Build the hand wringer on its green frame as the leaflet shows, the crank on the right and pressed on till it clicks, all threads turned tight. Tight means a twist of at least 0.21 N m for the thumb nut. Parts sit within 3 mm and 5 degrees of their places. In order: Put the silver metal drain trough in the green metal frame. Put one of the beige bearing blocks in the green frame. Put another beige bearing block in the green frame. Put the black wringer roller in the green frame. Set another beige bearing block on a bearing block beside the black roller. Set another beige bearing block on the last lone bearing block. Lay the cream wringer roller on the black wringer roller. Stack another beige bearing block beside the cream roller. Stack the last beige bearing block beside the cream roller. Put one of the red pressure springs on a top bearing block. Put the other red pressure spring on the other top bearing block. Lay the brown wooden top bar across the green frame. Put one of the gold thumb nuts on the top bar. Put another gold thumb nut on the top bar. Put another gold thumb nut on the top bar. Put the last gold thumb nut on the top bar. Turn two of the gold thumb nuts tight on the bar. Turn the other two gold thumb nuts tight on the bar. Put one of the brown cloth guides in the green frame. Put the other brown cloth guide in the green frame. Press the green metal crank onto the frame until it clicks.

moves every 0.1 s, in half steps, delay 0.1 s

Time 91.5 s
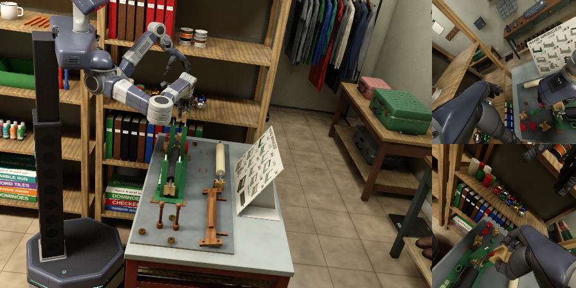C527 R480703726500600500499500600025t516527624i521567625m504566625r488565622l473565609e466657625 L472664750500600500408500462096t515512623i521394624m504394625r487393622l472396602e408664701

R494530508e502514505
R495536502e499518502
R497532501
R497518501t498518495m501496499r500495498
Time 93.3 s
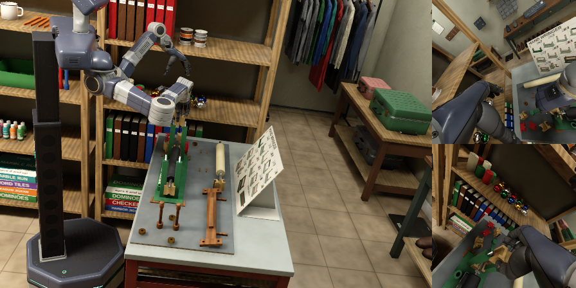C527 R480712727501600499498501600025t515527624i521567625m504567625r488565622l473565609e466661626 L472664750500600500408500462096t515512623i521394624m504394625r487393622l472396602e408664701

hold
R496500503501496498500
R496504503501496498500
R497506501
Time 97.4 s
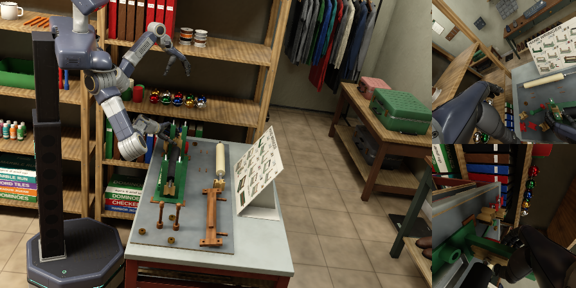C527 R479744727583556504493502600042t515519624i521575625m504575626r488575621l473577609e442701622 L472664750500600500408500462096t515512623i521394624m504394625r487393622l472396602e408664701

R462476499 L496454503
R449464499 L495428502e515444505
R443462498 L496418500e507422499
R462476499 L497444501e509454504
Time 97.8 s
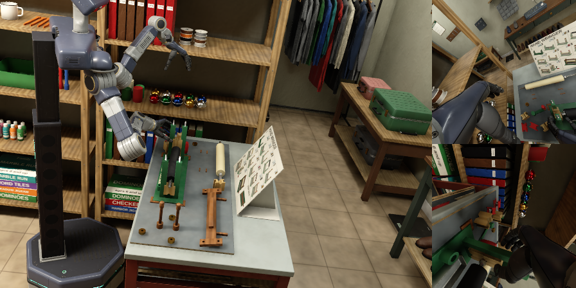C527 R470738726583556505493502600042t515519624i521575625m504575626r487576622l472578609e440701621 L472652750500600500408500462096t515512623i521394624m504394625r487393622l472396602e411652702

L497482501e515502514
R495496502t500499500i500501500m500501499r500501500l500501500 L498494504e522520522
R486470502 L499464502e529496528
R475440501m500501500 L497434501
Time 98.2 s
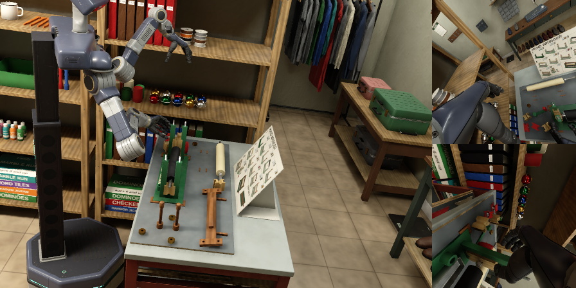C527 R467735726583556504493502600042t515518624i521575625m504576625r487576622l472578609e441702622 L472646750500600500408500462096t515512623i521394624m504394625r487393622l472396602e415652706

R478412500 L493436501
R488398501e531492522 L493456501e512472517
R496402503 L495478502e511490514
R499416502
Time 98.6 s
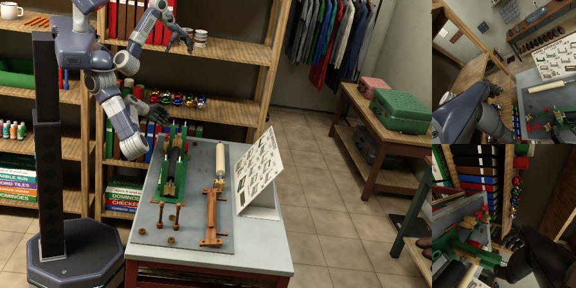C527 R464713726583556505493502600044t515518624i521576625m504577625r487577622l472579609e446700627 L471634750500600500408500462096t515512623i521394624m504394625r487393622l472396602e418645709

R499438502
R497458501 L497498501
R496478500
hold
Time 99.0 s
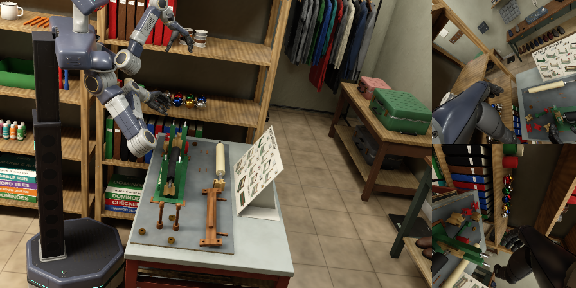C527 R464703726583556504493502600044t515518624i521576625m504577625r487577622l472579609e450700631 L472634750500600500408500462096t515512623i521394624m504394625r487393622l472396602e418645710

hold
hold
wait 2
L495500502
R496500503 L494498504
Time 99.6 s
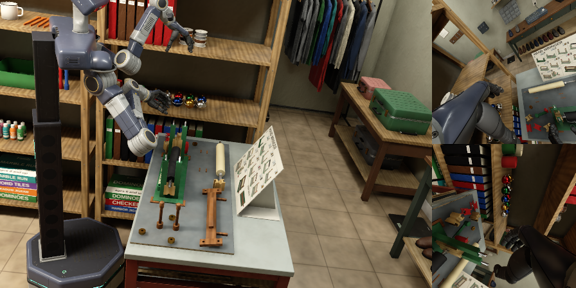C527 R464703726583556504493502600044t515518624i521576625m504577625r487577622l472579609e450700632 L472634750500600500408500462096t515512623i521394624m504394625r487393622l472396602e418645710

hold
hold
hold
B500501496
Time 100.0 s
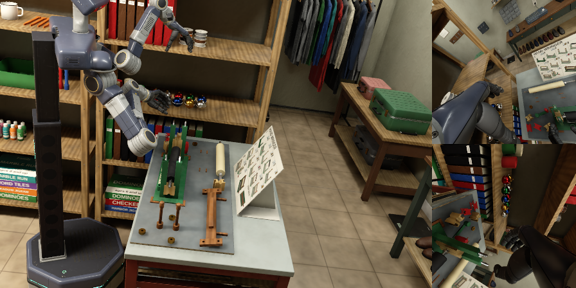C527 R464703726583556504493502600044t515518624i521576625m504577625r487577622l472579609e450700632 L471634751500600500408500462096t515512623i521394624m504394625r487393622l472396602e418645710

B499505484
B498511469
B498516454
L491498504 B498519443
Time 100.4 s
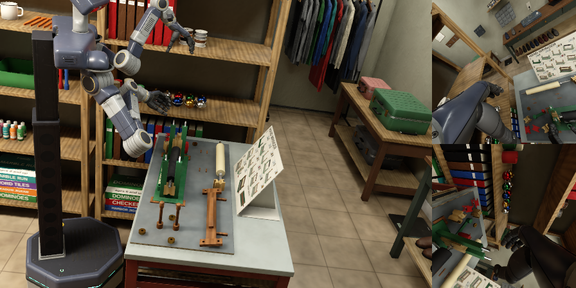C527 R464703720583556497502502600044t515518624i521576625m504577625r487577622l472579609e441700628 L473634744500600500405500470096t515512623i521394624m504394625r487393622l472396602e416645708

B497522436
B497523433
B497522435
B498519442
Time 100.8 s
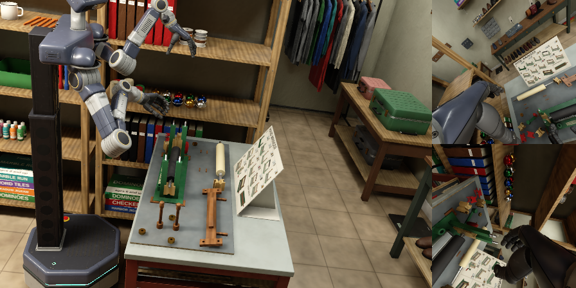C527 R461703709581556480522502597044t515518624i521576625m504577625r487577622l472579609e420700622 L475634730500600500401500490096t515512623i521394624m504394625r487393622l472396602e412645706

B498515453
B498511467
B499506483
hold
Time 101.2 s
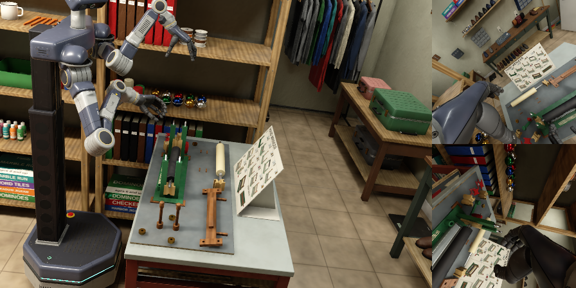C527 R458703703578556472533502594044t515518624i521576625m504577625r487577622l472579609e409700621 L475634722500600500400500501096t515512623i521394624m504394625r487393622l472396602e410645705

hold
hold
hold
hold
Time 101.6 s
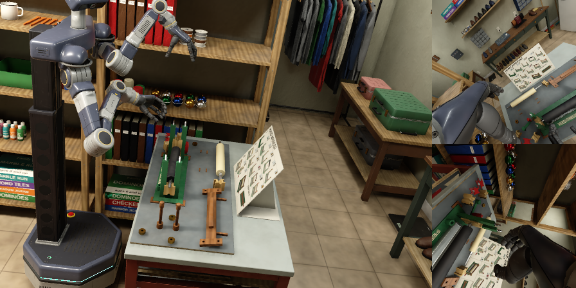C527 R459703702578556472533502594044t515518624i521576625m504577625r487577622l472579609e409700621 L475634722500600500400500501096t515512623i521394624m504394625r487393622l472396602e410645705

hold
hold
hold
hold
R497494501 L496494503
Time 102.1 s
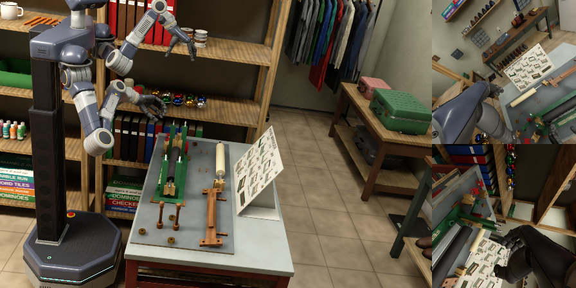C527 R459703702578556472533502595044t515518624i521576625m504577625r487577622l472579609e409700621 L475634722500600500400500501096t515512623i521394624m504394625r487393622l472396602e410645705

R496480503e500482500 L496480503e502482501
R498464504e500464500 L498464504e502466501
R498454504e502456501 L496454503e502454501
R496450503e505456503 L496450503e504452502
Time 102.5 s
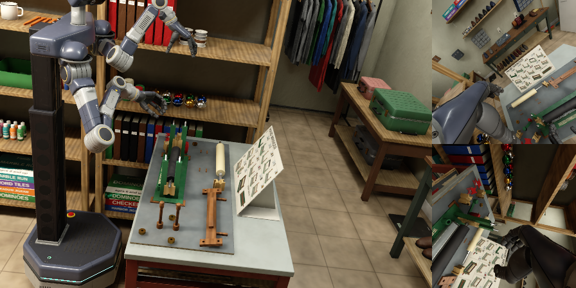C527 R459696703578556472533502595044t515518624i521576625m504577625r487577622l472579609e410694621 L475627722500600500400500501096t515512623i521394624m504394625r487393622l472396602e410638705

R497450501e505456503 L496450503e504452502
R499458502e500460500 L498458504e502458501
R499460502e498460499 L498462504e500462500
R497464501e496460498 L496464503e500464500
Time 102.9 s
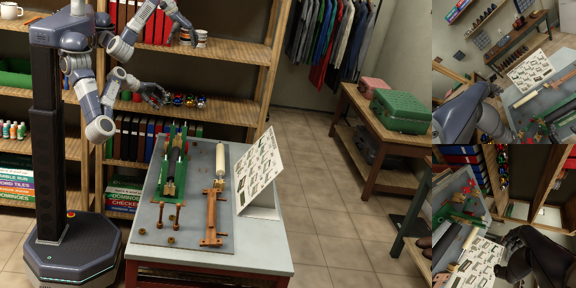C527 R459686702578556472533502595044t515518624i521576625m504577625r487577622l472579609e410684621 L475617722500600500400500501096t515512623i521394624m504394625r487393622l472396602e410628705

R496474503e492464494 L496474503e499474497
hold
hold
hold
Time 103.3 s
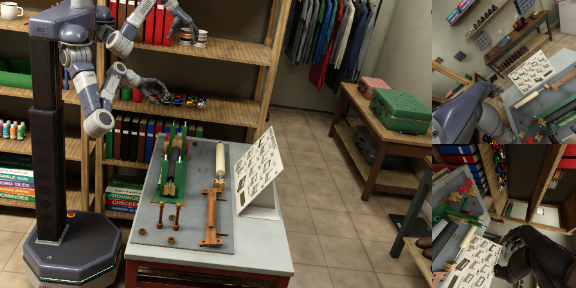C527 R458683702578556472533502594044t515518624i521576625m504577625r487577622l472579609e409680621 L475614722500600500400500501096t515512623i521394624m504394625r487393622l472396602e410625705

hold
hold
R502512519502508505500
R506528537505516512500
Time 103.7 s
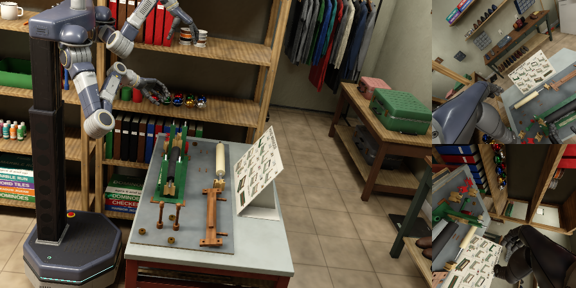C527 R459684704576558470535502594044t515518624i521576625m504577625r487577622l472579609e410681624 L475614722500600500400500501096t515512623i521394624m504394625r487393622l472396602e410625705

R512546555509524518500
R516558571512532524500
R517570582517536529500e526530609
R519578588521540529500e523518601
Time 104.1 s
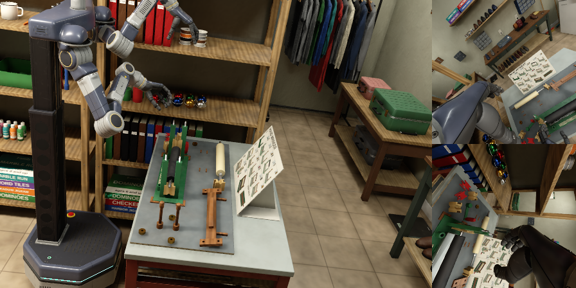C527 R462698718556573461555502583044t515518624i521576625m504577625r487577622l472579609e416690646 L475614722500600500400500501096t515512623i521394624m504394625r487393622l472396602e410625705

R520582589525542526500e518510594
R520582589528542525500e513504585
R521582587529540522500e510500574
R521586582530538520500e503498564
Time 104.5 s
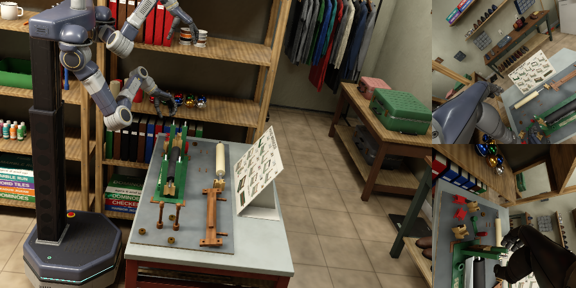C527 R466717737527589463579501562044t515518624i521576625m504577625r487577622l472579609e420691665 L475614722500600500400500501096t515512623i521394624m504394625r487393622l472396602e410625705

R517594569529534514500e496500552
R513600554524526510500
R509594536517518506500
R506582519511510501500
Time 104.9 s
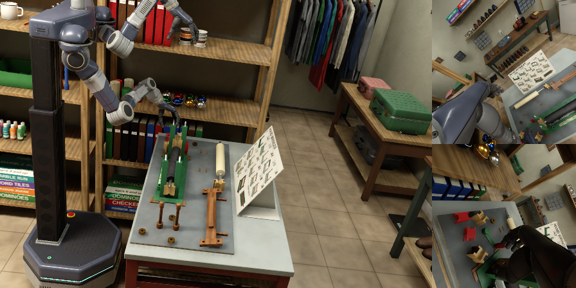C527 R468742750511596474590501543044t515518624i521576625m504577625r487577622l472579609e418691675 L475614722500600500400500501096t515512623i521394624m504394625r487393622l472396602e410625705

R504562509
R501542503503500499500
R500520500503500499500
R500504500
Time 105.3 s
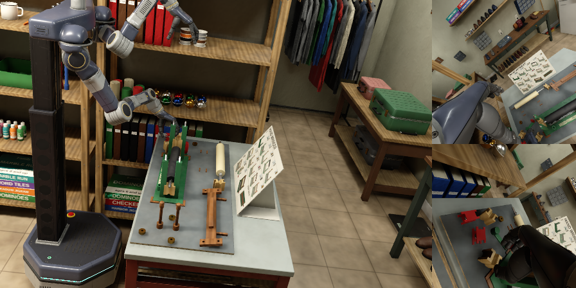C527 R468750751511597476591500542044t515518624i521576625m504577625r487577622l472579609e416693677 L475614722500600500400500501096t515512623i521394624m504394625r487393622l472396602e410625705

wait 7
R498498499
hold
R498498499
hold
hold
R496516498
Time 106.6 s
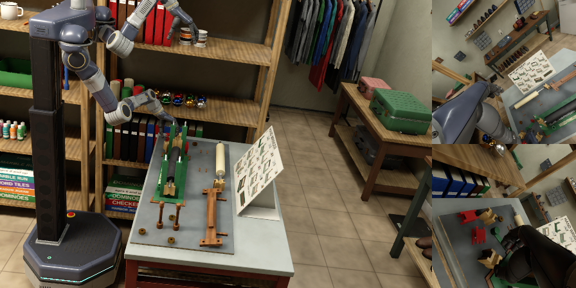C527 R469750751511597477591500542044t515518624i521576625m504577625r487577622l472579609e416693676 L475614722500600500400500501096t515512623i521394624m504394625r487393622l472396602e410625705

R496532498
R498542499
R498544499
R497536501
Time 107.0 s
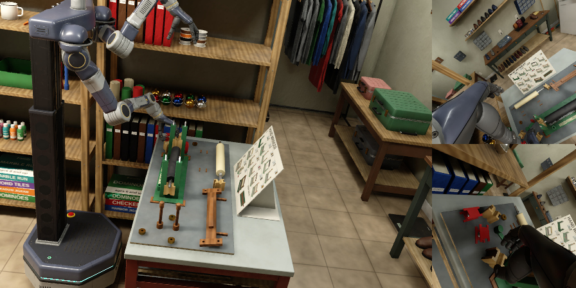C527 R468758750511597476591500542044t515518624i521576625m504577625r487577622l472579609e415693677 L475614722500600500400500501096t515512623i521394624m504394625r487393622l472396602e410625705

R497526501t500504500i500496500m500496500r500495500l500495500
R498514499t500507500i500492500m500492500r500492500l500493500
Rt501505500i500497500m500498500r500494500
Rt500501500i500497500m500497500r500497500
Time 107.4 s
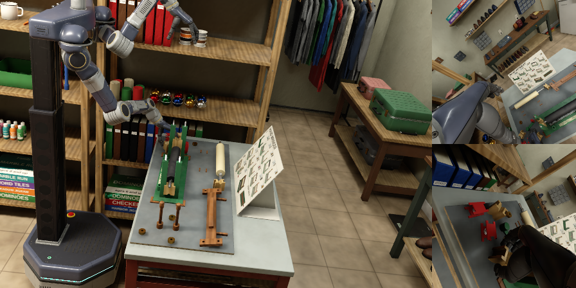C527 R468762750511597476591500542033t515523624i521570625m504571625r487570622l472572609e414693678 L475614722500600500400500501096t515512623i521394624m504394625r487393622l472396602e410625705

Rt500503500i500495500m500495500r500496500l500495500
Rm500495500l500496500
Rm500495500
Rm500499500r500495500l500496500
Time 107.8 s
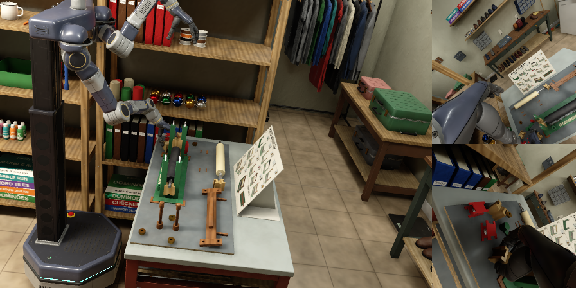C527 R468762750511597477591500542028t515524624i521567626m504568626r487567622l472568609e414693678 L475614722500600500400500501096t515512623i521394624m504394625r487393622l472396602e410625705

Rt501510498i500495499m500498499l500496500
Rt501518495i499491497m500496498r501497499
R497496501t501520494i499490497m500495498r501496499
R497478501t501520494i499488496m500494498l500498500
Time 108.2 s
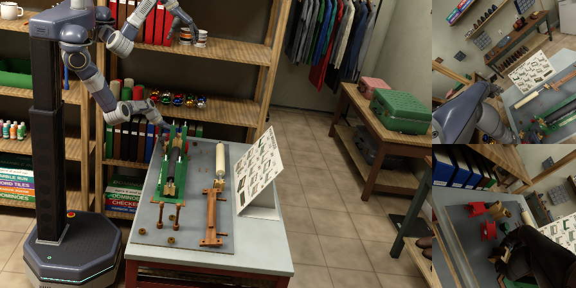C527 R468762750511597477591500542026t516526624i521566625m504566625r487565622l472564609e414693678 L475614722500600500400500501096t515512623i521394624m504394625r487393622l472396602e410625705

R498458499t501519495i500488497e511494492
R500442500
R500430500t500519495
R497418501
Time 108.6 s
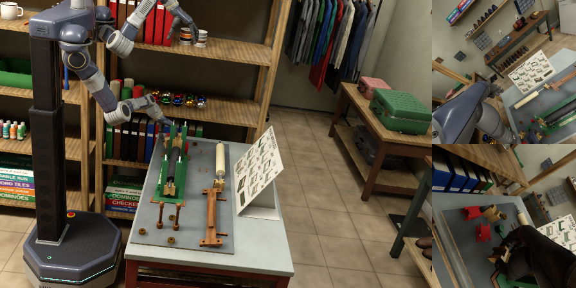C527 R468752751511597477591500542025t516526624i521566626m504566625r488564622l472563609e416693676 L475614722500600500400500501096t515512623i521394624m504394625r487393622l472396602e410624705

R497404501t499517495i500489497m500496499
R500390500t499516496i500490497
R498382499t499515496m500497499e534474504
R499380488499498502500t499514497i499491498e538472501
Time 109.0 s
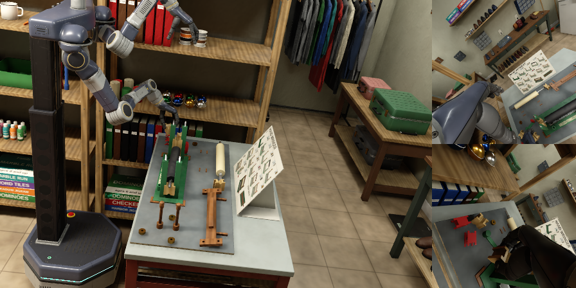C527 R468730750511597477591499542025t516526624i521566625m504566625r488564622l472563609e420689675 L475614722500600500400500501096t515512623i521394624m504394625r487393622l472396602e410625705

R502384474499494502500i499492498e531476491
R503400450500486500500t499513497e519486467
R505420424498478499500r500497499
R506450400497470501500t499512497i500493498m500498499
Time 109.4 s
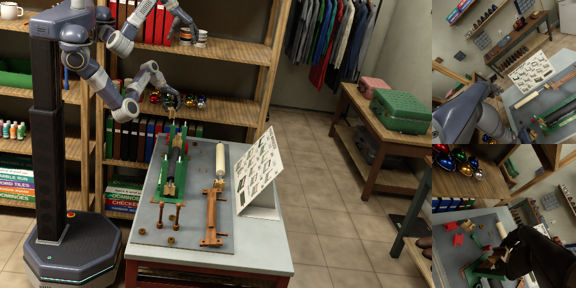C527 R469706742513597478587499549026t515525624i521566626m504565625r488564622l472563609e424687668 L475614723500600500400500501096t515512623i521394624m504394625r487393622l472396602e410624705

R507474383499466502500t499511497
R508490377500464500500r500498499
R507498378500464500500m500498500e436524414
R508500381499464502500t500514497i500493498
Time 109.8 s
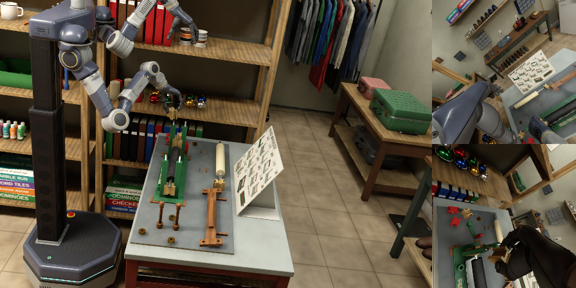C527 R472701713519597483569500573026t515525624i521566625m504565625r487564622l472563609e412693647 L475614722500600500400500501096t515512623i521394624m504394625r487393622l472396602e410625705

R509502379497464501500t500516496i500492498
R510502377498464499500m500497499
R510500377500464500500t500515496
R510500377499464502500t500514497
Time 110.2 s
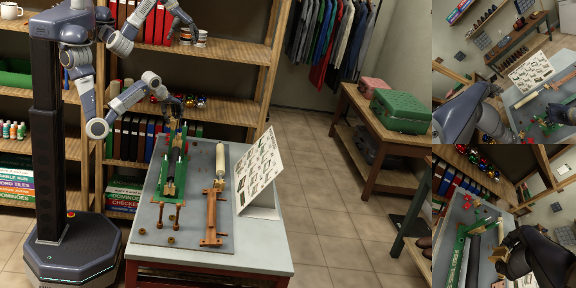C527 R474701686523597489546499589026t515525624i521566625m504566625r487564622l472563609e399695636 L475614722500600500400500501096t515512623i521394624m504394625r487393622l472396602e410624705

R509500379497464501500e486476448
R509500379498464499500e495470448
R508500381500464500500t500513497i500493498m500498499e503468450
R506500389500466500500t500512497r500498499e510464454
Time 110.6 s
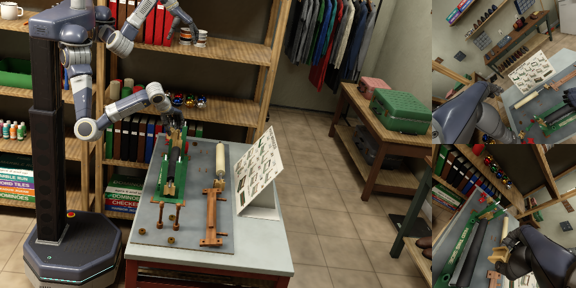C527 R477702658525597496520499598026t515525624i521566625m504566625r487564622l472563609e397689625 L475614722500600500400500501096t515512623i521394624m504394625r487393622l472396602e410625705

R506500403498472499500t500511497
R506504427498478499500
R503512450497484501500t500513497
R500526473497492501500t500515496i500492498
